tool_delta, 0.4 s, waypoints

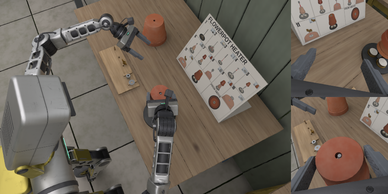R 35 858 432, -5 54 84, 100 0 6, 87. L -32 880 679, 77 57 -29, -35 0 -94, 83. Base. Camera 1079, -3 90 44, 100 3 0

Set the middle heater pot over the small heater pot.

R483501512500500500486 L500500500 B500500500
